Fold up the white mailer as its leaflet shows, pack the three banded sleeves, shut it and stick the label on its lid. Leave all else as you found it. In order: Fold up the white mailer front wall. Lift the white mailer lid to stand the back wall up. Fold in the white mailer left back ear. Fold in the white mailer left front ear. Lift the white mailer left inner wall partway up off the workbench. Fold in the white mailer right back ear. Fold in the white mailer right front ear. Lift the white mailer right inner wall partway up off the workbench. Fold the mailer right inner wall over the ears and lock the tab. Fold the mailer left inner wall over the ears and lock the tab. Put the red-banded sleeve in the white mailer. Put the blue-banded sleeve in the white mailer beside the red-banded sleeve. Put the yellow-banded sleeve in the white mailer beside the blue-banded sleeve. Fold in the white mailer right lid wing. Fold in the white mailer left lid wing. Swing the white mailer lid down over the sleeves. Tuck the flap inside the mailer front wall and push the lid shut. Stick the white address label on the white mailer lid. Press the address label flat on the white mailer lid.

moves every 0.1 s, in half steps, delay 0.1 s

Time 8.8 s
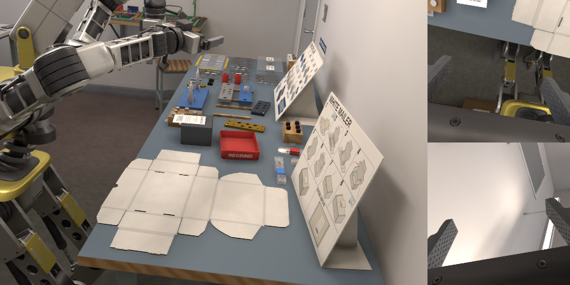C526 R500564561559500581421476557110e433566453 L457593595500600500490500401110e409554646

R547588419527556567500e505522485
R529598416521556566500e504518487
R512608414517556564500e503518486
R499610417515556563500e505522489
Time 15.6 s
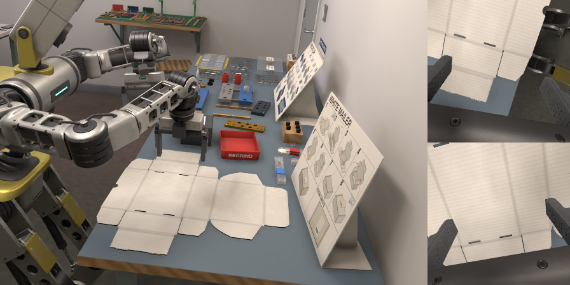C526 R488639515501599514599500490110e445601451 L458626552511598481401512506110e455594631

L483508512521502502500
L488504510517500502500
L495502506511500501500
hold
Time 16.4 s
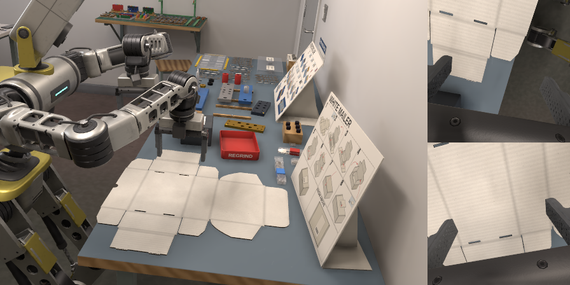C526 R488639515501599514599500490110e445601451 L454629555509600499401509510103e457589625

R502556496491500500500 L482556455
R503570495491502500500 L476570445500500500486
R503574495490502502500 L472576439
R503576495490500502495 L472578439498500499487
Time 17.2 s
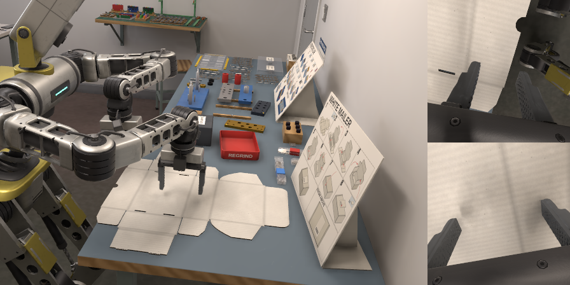C526 R489666512500600501599500489100e446611453 L445656533509600499401509510045e465600601

R500516500 L493520483
R500512500 L498506495500502500500
R500514500 L500500500
hold
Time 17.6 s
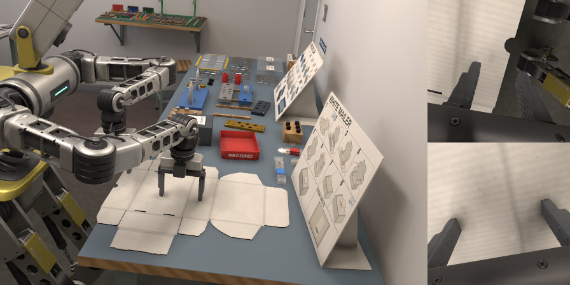C526 R489670512500600500599500489100e446613454 L442662529509600499401509511045e465604596

hold
hold
R500524500 L504516500
R500532500 L509532500
R500534500 L512540499
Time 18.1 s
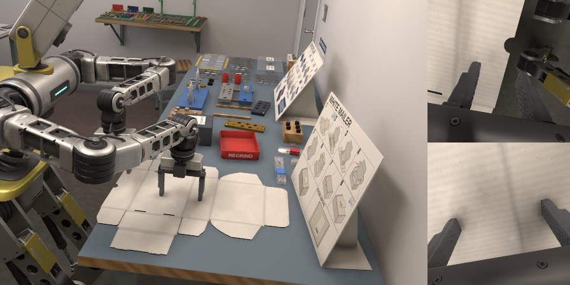C526 R489670512500600500599500489100e446613454 L442663529509600499401509511045e465604596

L510536498
L507522499
L507508499
R496534500 L521502497
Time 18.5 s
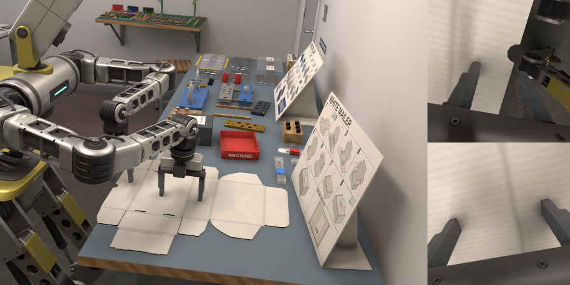C526 R489670512500600500599500489100e446613454 L444670529509600499401509511045e465608596

R491534500 L533500496
R490534502 L526496497
L523492498
L523484498498498495500
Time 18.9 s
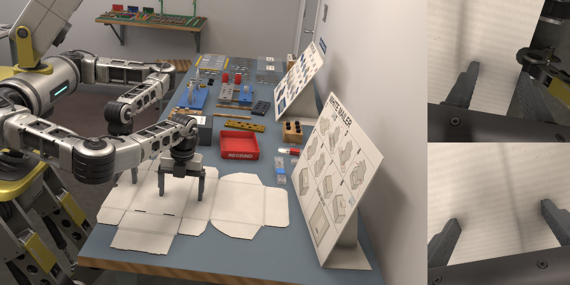C526 R489670512500600501599500489099e446613454 L446670528508600499401508512048e465608597

L523476498
L522472496498498490507
L524472496
L520480496498498490500
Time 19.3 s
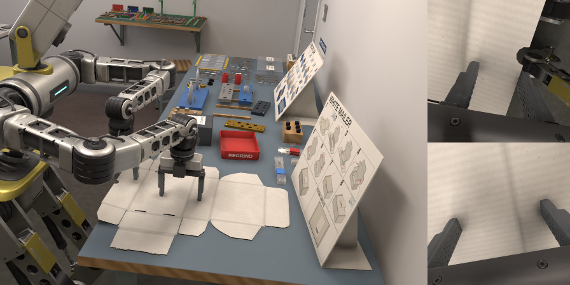C526 R489670512500600500599500489098e446613454 L447666529508600499401508511049e465606598

L513494497499498493500
L494518499499498497500
L478538500
L482534500499500502500
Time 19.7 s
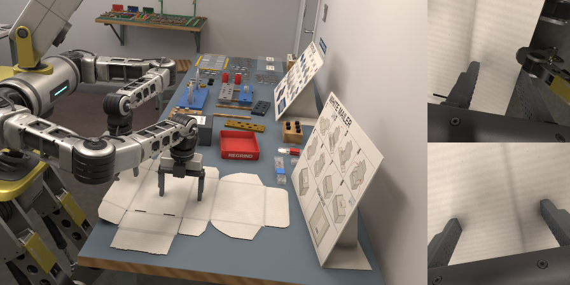C526 R489670512500600500599500489098e446613454 L446666529511599499401511510045e465607597

L496518500500500504500
L512508499501500503500
L519502498501500498500
L519490498499500493500
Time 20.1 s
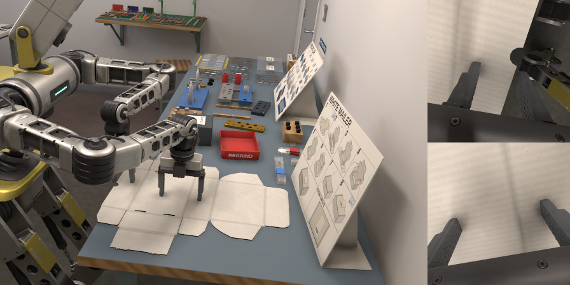C526 R489670512500600500599500489098e446613454 L445670528510600499401510510045e465609597

L514478498499500488500
L519466498499500484500
L523458498497500483500
R496534500 L533456496497498487500e499460506
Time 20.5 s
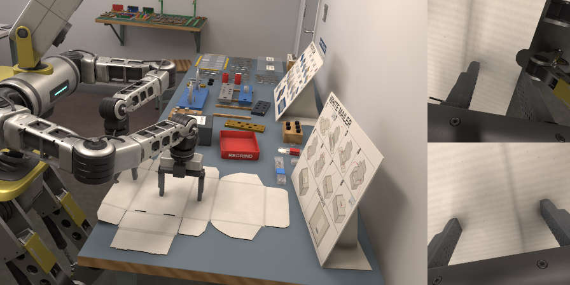C526 R489670512500600501599500489098e446613454 L447665528517598498402517511047e465604596

R497534501 L547458496497498492500e497464510
R502534501 L561464495494500495500e498480526
R504534500 L572476494489502495500
L572488494487502496500
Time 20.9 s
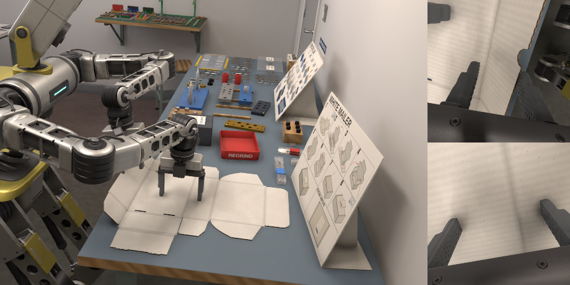C526 R489670512500600500599500489098e446613454 L455656527521598495403522511046e465599600

L571496493485502495500
L566506493484504492500
L561516495484504487500
L551526496485504486500
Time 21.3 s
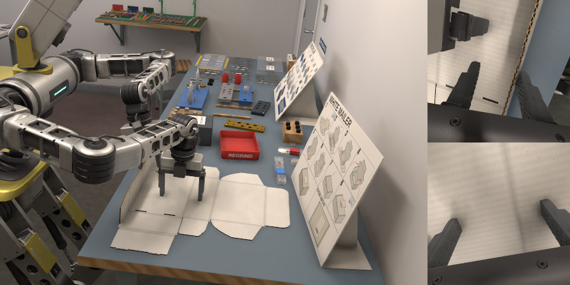C526 R489670512500600500599500489098e446613454 L467655526524596485404525510046e464601606

L539528497487504487500
L528526498487504489500
L519520498490504493500
L512510499495502497500
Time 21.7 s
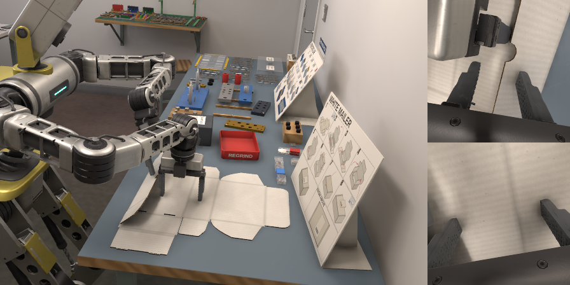C526 R489670512500600500599500489098e446613454 L474658525532591474407535510046e463605611

L506496501498500504500
L492460512500494504500
R503532499 L487426527498486504500
R503512499 L512430548492468507500e485460544
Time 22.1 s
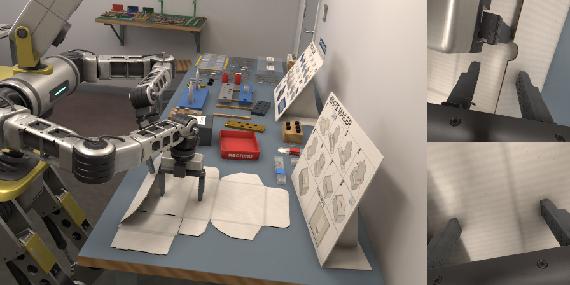C526 R489670512500600500599500489098e446613454 L473655526530591473406534509046e463604613

R505488498500502500500 L550454565489448513500
R521468497501512498500 L575480569487440516500
R537456498505528494500 L584496564487440516500
R552472499507548490500 L591512559487440516500
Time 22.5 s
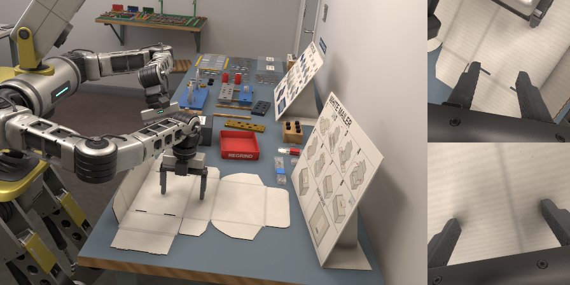C526 R491667512500600500599500485100e447612454 L481644538531592476406526476045e459599623

R564490496510566489500 L598520549488438514500
R569502496511576487500e504498513 L602528533488438514500
R569506496512578486500 L603536518488440514500
R569504496510578485500 L604542507488440514500
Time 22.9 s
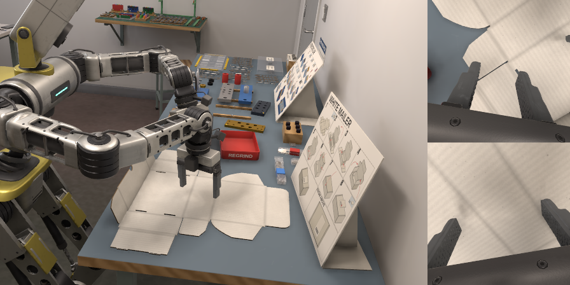C526 R503663511509599505583495444100e448611457 L501648549530594482425511435045e459603626

R569506496510578485500 L603544504488440514500
R566506497512576486500 L602542502487440513500e521514430
R564504496511574487500 L597540502487442513500
R553502497511574487500 L578532501490450511500
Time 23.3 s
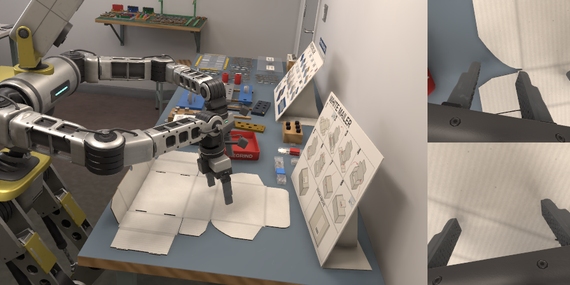C526 R518664511522597503538495408100e450612463 L523657551526596486460497408045e463608614

R537502498509572487500e505498525 L554524500493460510500
R519502498507548490500 L530512497496476504500
R507500499503520495500
hold
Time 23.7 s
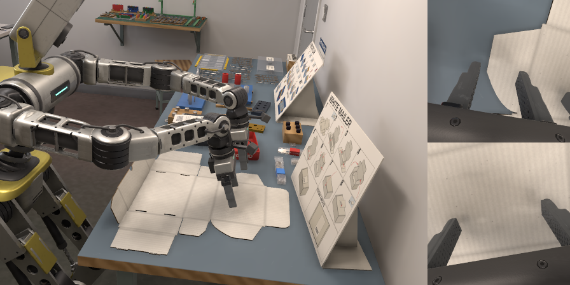C526 R527664510531595497490500401100e452612469 L536662551522597487490489401045e465610600

hold
R500500500
hold
R500508500 L501506498
R502522501 L503520495
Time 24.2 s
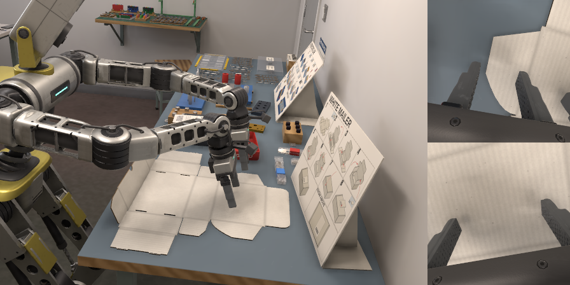C526 R527664510531595497489500401100e452612469 L536662551523596487490490401045e465610600

R504536500 L504532493500502500500
R505540498 L506534492
R503532499500502500500 L505526494
R501530498 L504516496
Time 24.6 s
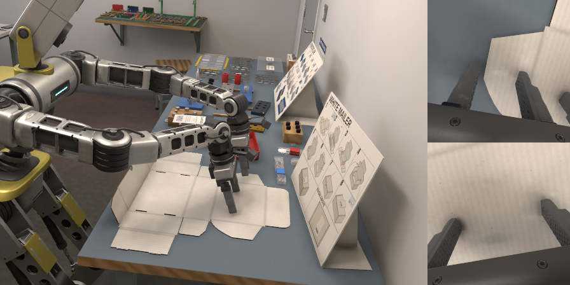C526 R527669510531595497489500401100e452614470 L537667550523596487489490401045e465612597

R502530501 L504508493
R503530504 L502504483
R502530505 L500502478
L500498482
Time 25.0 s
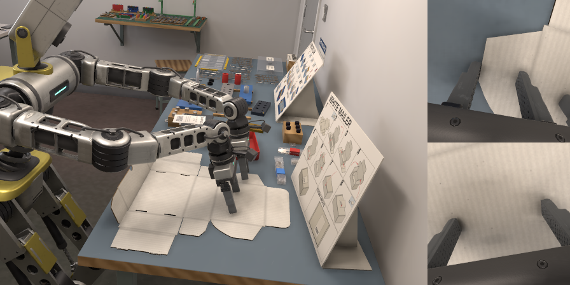C526 R527669510532595496489500401100e452615471 L537669548523596488489490401046e465613595

L500492482
L500486482493502501500
L499478479490502502500
R503530508 L498472477488502501500
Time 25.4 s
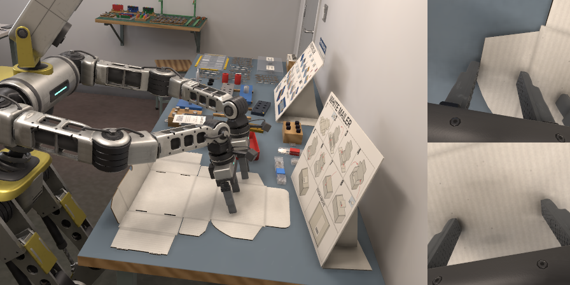C526 R527669510532595496489500401100e452615471 L537667548523596488490491401047e465612594

L498468472487502503500
L498470468486502502500
L498474463483502503500
L497478461480502504500
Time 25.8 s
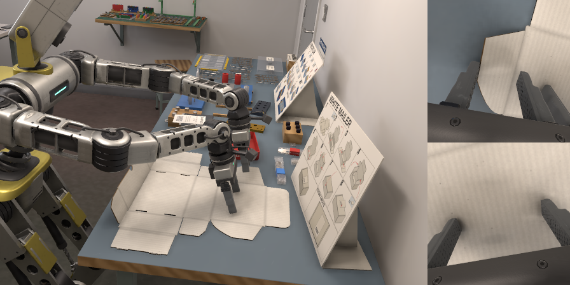C526 R527669510531595496489500401100e452615471 L536660546523596483489485402048e465610596

L498484472483502503507
L503494499495502502500
L506512523506500501500
L509530536509500500500
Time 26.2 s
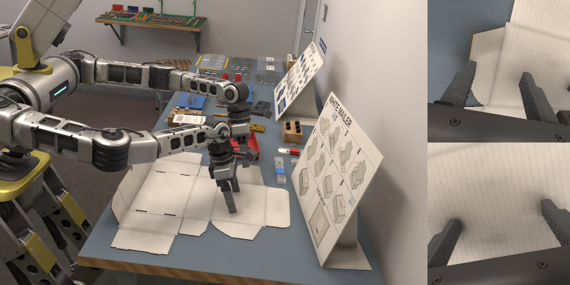C526 R527669510532595496489500401100e452615471 L536656543522595476489479403054e465609597

L506548528506500501500e497510514
L505558516504500500500
L505548498500500500500
L506526479487500503500
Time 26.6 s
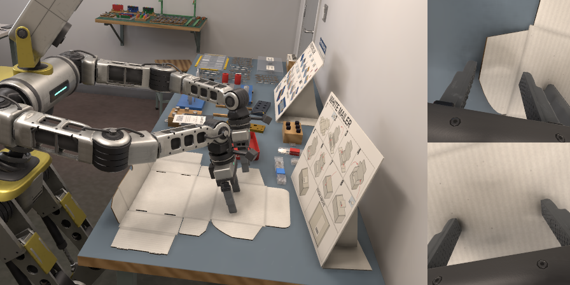C526 R527669511532595496489500401100e452615471 L537663548523595481489483402054e465611598

L506502470479500503500
L505488476477500502500
L503484477476500504493
L504484479471500504500
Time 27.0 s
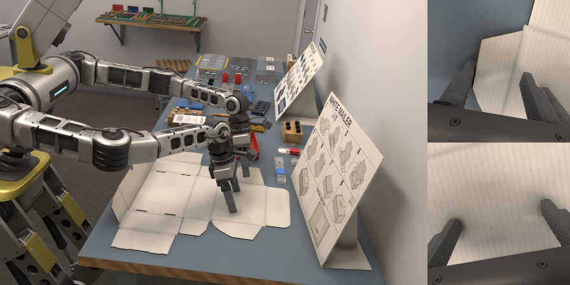C526 R527669511532595496489500401100e452615471 L537665544522593470489472405055e464614598

L505490485470502505476
L505500485473502504500
L503508486481500502479
L496514500
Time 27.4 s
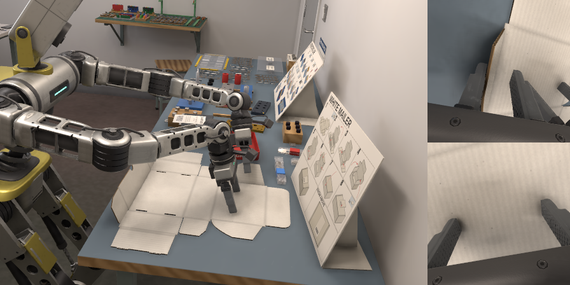C526 R527669511532595496489500401100e452615471 L537662541519586452490453412030e464617601

R502520505 L491516504497500501492
R500500504
R484482505 L494506495
R447470503e490480448 L494506495
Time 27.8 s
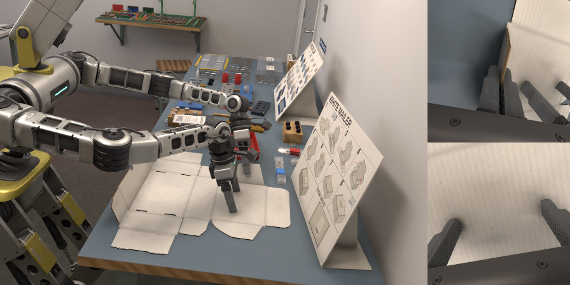C526 R527669511531595497489500401100e452615471 L537664542520584449490450414002e463619605

R417472496501500498500e482482424
R401486497e477494426
R399496501500500500500
R398500503500500500500
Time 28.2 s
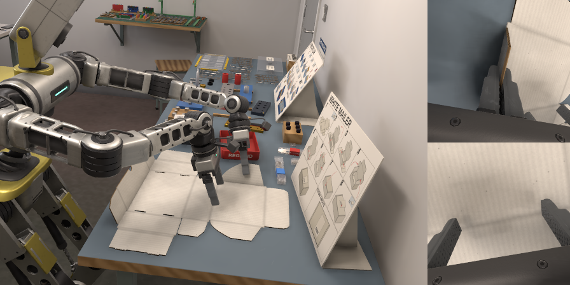C526 R512664511532595497489500401100e448612458 L536664541519583448490449414002e463619605

R398500503498500499500
R398500503
R401508502500500500500
R407520503e482512473
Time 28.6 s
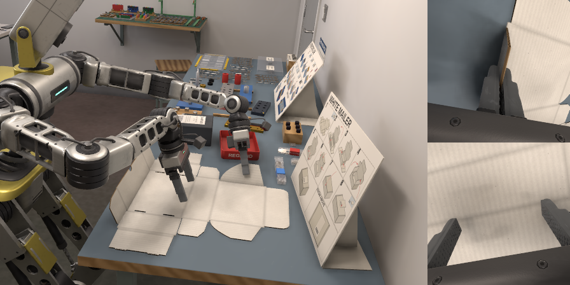C526 R488663512533594496489500401100e442614446 L536664541519583448490449414002e463619605

R428534502500500500500e487514482
R464542500
R491538500500500500500
R500526500
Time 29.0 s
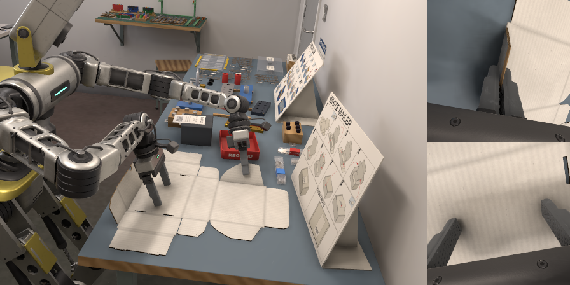C526 R476669512534594496489500401100e440616444 L536664541519583448490449414002e463619605

hold
hold
L497494501502500492500
L495478502501500480500
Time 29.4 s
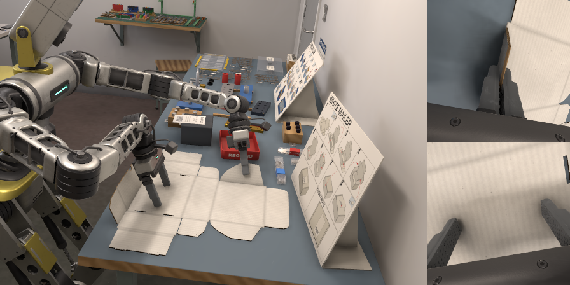C526 R476669512535594496489500401100e440616444 L536663541522583449489450414002e463619606

L487458503496500467500
L479442505496500455500
L470434507493500447500e468492596
L461430507493502443500
